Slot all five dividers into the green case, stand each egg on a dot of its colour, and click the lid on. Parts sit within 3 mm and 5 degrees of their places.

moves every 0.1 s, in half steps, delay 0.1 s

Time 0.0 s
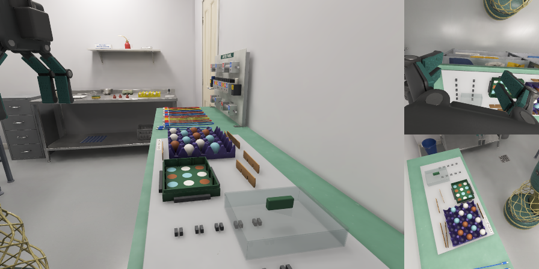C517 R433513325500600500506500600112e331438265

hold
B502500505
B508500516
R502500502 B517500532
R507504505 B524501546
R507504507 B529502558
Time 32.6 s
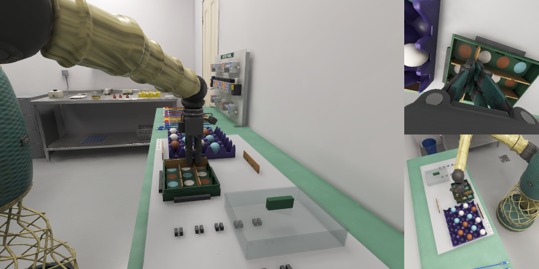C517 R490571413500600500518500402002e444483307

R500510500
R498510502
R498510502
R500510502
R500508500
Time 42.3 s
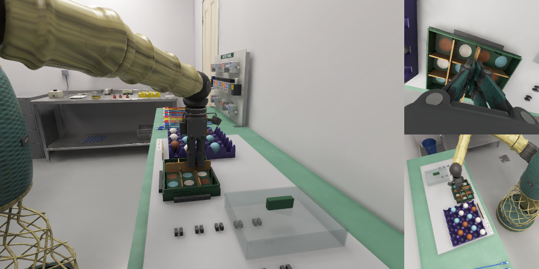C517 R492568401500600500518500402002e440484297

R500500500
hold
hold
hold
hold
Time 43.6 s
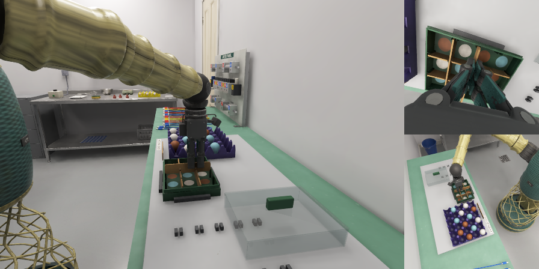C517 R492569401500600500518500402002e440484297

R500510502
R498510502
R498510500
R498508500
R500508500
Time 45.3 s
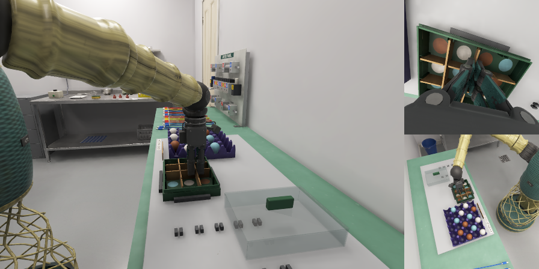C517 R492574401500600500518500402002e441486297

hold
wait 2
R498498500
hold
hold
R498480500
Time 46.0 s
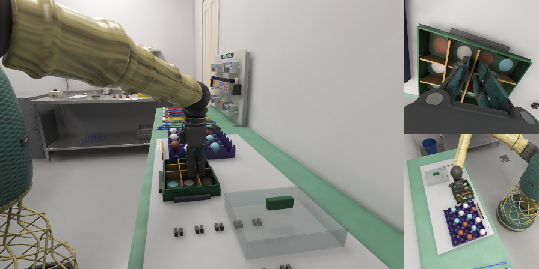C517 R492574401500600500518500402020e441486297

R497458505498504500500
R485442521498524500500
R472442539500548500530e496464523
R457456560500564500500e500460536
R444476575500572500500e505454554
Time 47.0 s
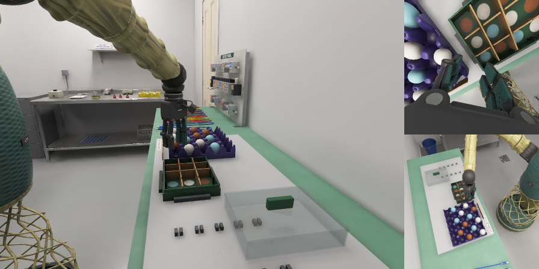C517 R471560428500600500430500429050e440466317

R444500576500568500500e493456578
R452498565500560500500e491462568
R460498553502548500500
R472498537502534502500
R484500523500522502500
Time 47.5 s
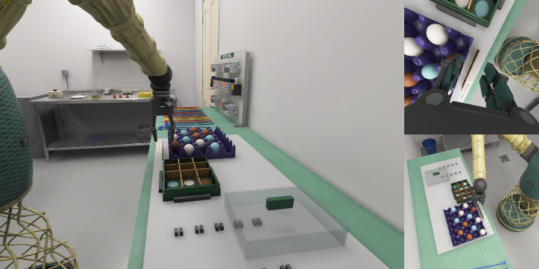C517 R458560446500600500403500476050e439455338

R492500512500510500500
hold
hold
hold
hold
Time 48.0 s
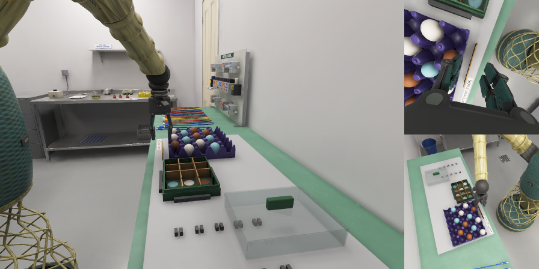C517 R457560448500600500401500483050e438453342

R500514500500500500462
R500526498
R502534498
R500532500500498500500e515516504
R498528500
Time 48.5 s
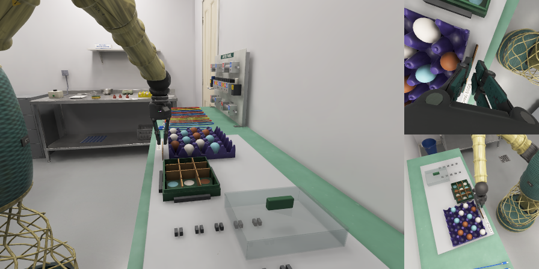C517 R457565448500600500401500483012e439454343

R500524500
R500514500
hold
hold
hold
R500504500
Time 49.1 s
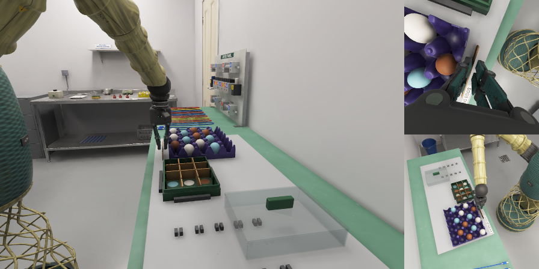C517 R457570448500600500402500482012e441456344

R500508500
R500510500
R500512500
R498512500
R498512500
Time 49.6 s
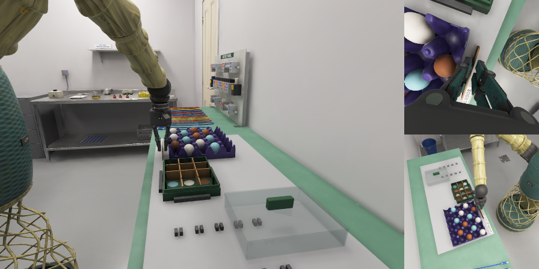C517 R457572448500600500402500482012e442457345

R500512500
R500510500
R500506502
hold
hold
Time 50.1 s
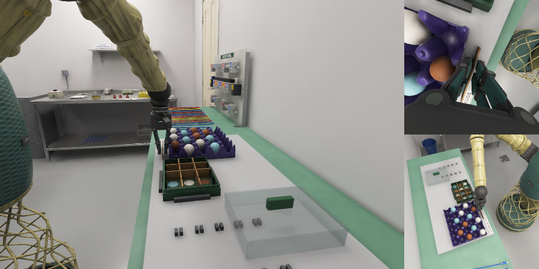C517 R457575448500600500402500482012e442458346

hold
R498500500500500500488
hold
hold
R500498500
hold
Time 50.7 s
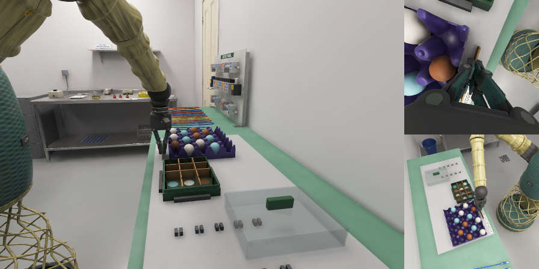C517 R457575448500600500402500482002e442458346

hold
hold
R500478500
R500452500e489488482
R498428500
R501422496500504500500
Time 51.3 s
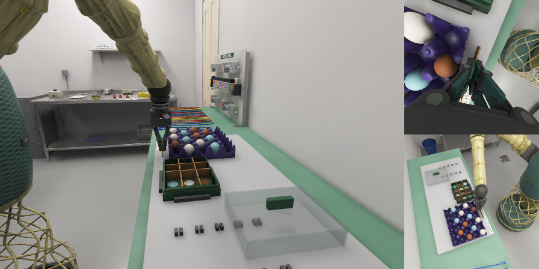C517 R457570448500600500402500482002e441456344

R513442469500522500500
R526470437500544500500e474482444
R537490410500562500500e473488427
R543498395498572500500e469486426
R545498393498576500500e464484429
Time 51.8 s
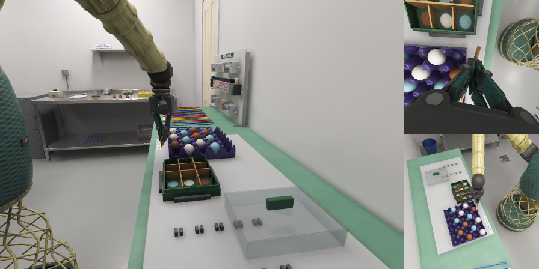C517 R461558438500600501400500505002e434450331

R543498393498578500500e462484433
R542500391498578500500e461486438
R544502391498576500500e462488442
R543504395498574498500e465490451
R538508404498570498500e469490461
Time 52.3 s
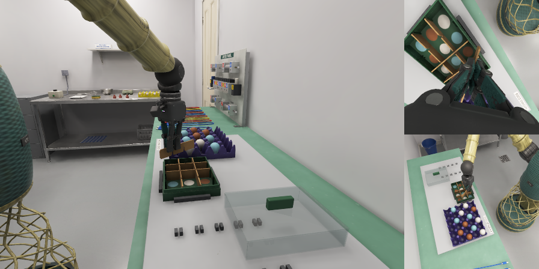C517 R473558409500600501429499570002e424447311

R531516420498558500500e479494473
R524522439498546500500e487498486
R516522463498534498500e496498499
R509520482498522498500
R503512495498510500500
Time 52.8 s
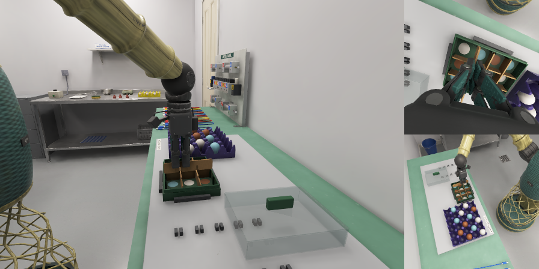C517 R482562387500600501478499598002e418446304

hold
hold
hold
hold
hold
hold
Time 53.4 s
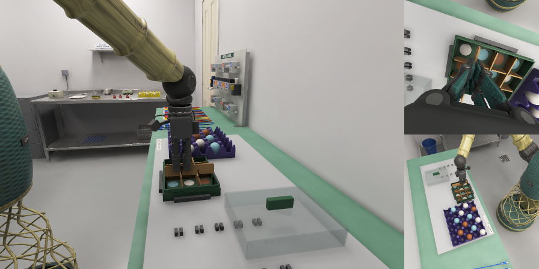C517 R482564386500600500483500598002e419446305

R498500502
hold
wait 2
R500500500
R500504500
R498508500
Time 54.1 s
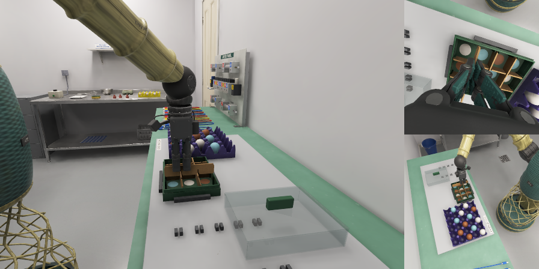C517 R482564386500600500483500598002e419446305

R498510502
R500510502
R500512500
R500512500
R498510500
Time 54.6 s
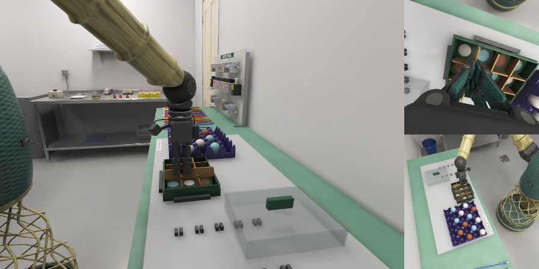C517 R482567386500600500483500598002e420447306

R498510500
R498512500
R500512500
R500512502500500498500
R498512502e506508499
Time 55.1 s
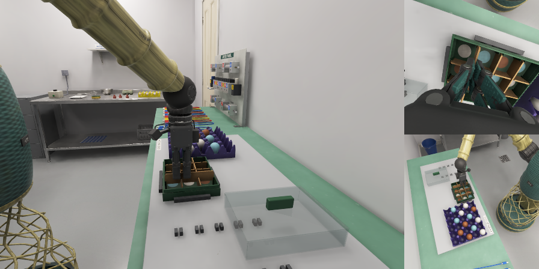C517 R482570386500600500483500598002e421447307

R498510502e506508497
R498510500
R500512502
R498512502
R498510502
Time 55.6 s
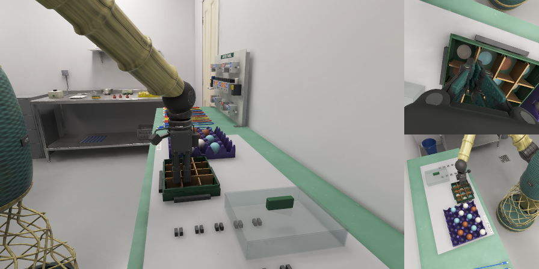C517 R482574386500600500482500598002e423449307

R498510502
hold
R500500502
hold
hold
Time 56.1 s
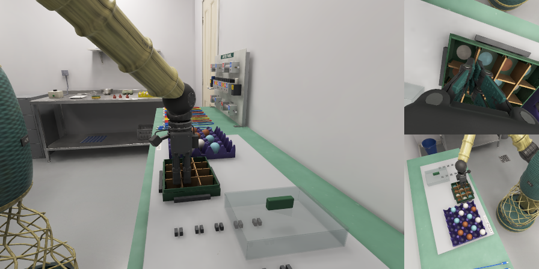C517 R482574386500600500482500598002e423449308

hold
hold
hold
R498500502500500500514
hold
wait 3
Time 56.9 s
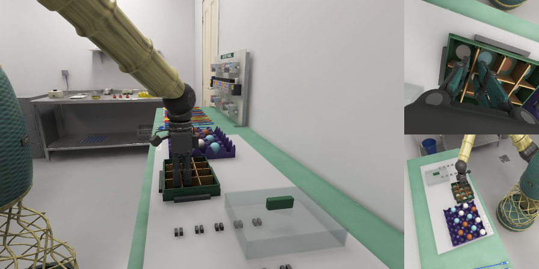C517 R482574386500600500482500598020e423449308

hold
hold
hold
R500498498
hold
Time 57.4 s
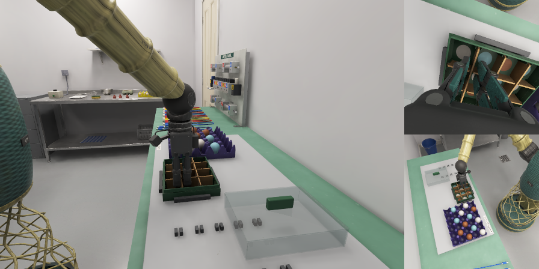C517 R482574386500600500482500598020e423449308

hold
hold
R498478502
R498456502500494502500
R497446507499470508500
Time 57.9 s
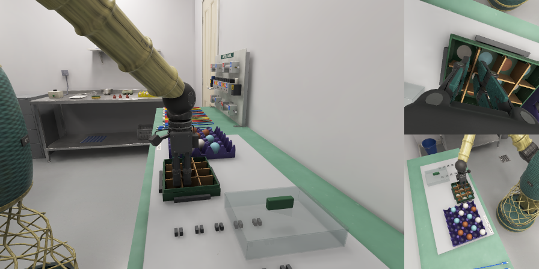C517 R482574386500600500482500598020e422448307

R498452514496444513530e512520488
R502462526492430515500e526522510
R502470536489426516500e532516535
R499476543486426515500e535510553
R500482547486426513500e535504563
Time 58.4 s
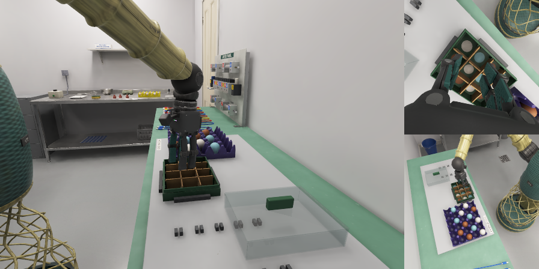C517 R482561391491599492437500578050e426451308

R500488549486426511500e532500570
R500492549483426509500e527498573
R502494548483426507500e520496572
R502496550482426503500e516494570
R502498550482426499500e511490565
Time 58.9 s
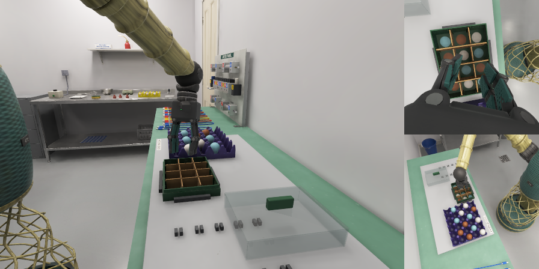C517 R483558402493596473403500525050e433451327

R502498550481426497500e506488560
R502498550483428495500e501488553
R502498548485428492500e497488543
R502500548486426490500e494486536
R504498550486426488500e490484526
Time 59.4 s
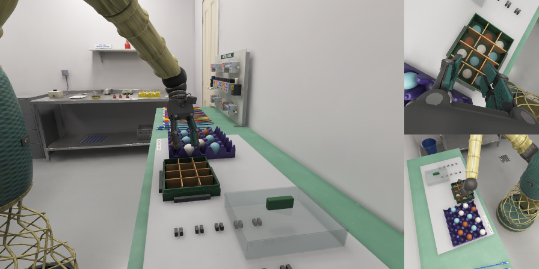C517 R484557417523589460413500450050e435448342

R505498552487428486500e491486516
R505498552491428483500e490488504
R504500550493426483500e492490491
R502500550495426483500e495496481
R502498548499432484500e497502470
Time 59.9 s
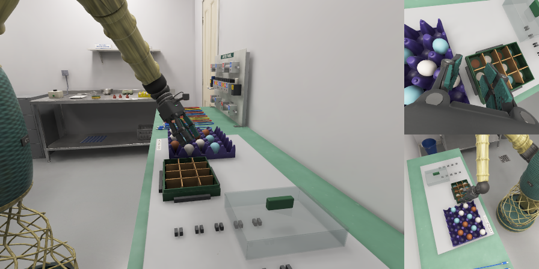C517 R485557431557579479466499406050e433445346

R503498542502440486500e500508464
R503498532502454487500e503510467
R501500520503468491500e504510473
R500500510
R500500502502496500500
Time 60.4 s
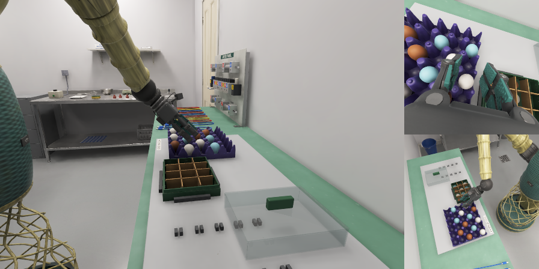C517 R486557441570571510515499401050e433446340

hold
R500500500
hold
hold
R500512498
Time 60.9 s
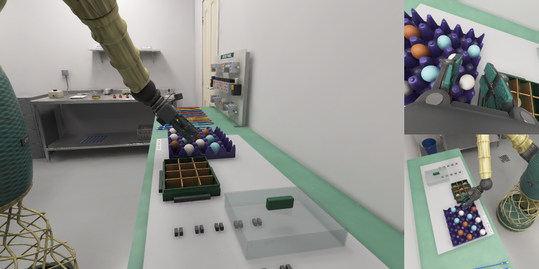C517 R486557442569571512517500401050e433447339

R499524494
R499530496
R498528498
R498524500e515516506
R498520500e513516504
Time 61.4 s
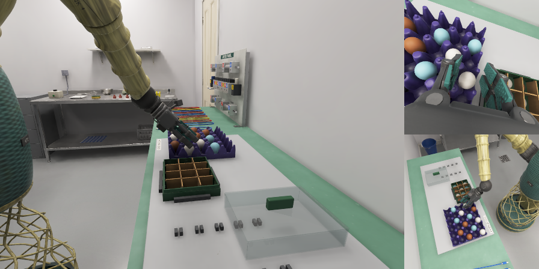C517 R486563441569571512517500401050e435449340

R500512500
hold
hold
R498500500500500500486
hold
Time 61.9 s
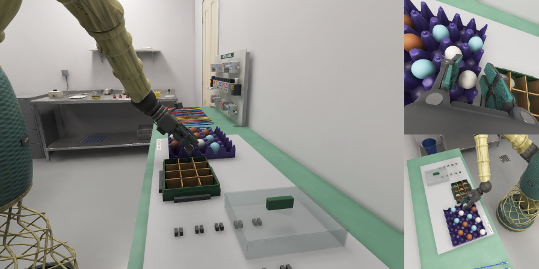C517 R486565441569571512517500401050e437451340

hold
hold
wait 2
R500478500
R500456500
R498434502e470468481
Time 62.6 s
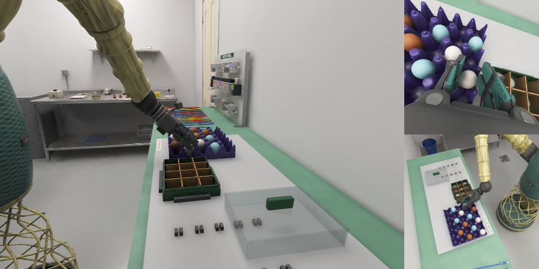C517 R486564441569571512517500401038e436450340

R497424496500502500500e465466475
R496442466500512500500e468472465
R493468434502522500500e472482456
R490488404502532500500e475490447
R487496389502538500500e474492444
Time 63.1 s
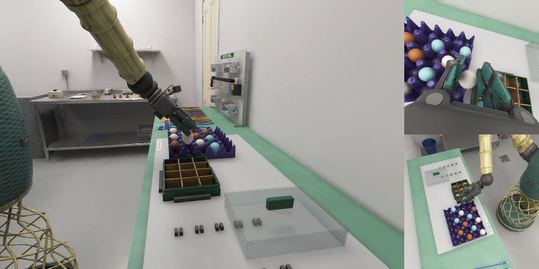C517 R485549434570571507508501400038e427443332

R484500381502540500500e475496439
R486498381502542500500e473498440
R485500379502542500500e473500440
R484504381502542500500e474502442
R485510387502540498500e476506445
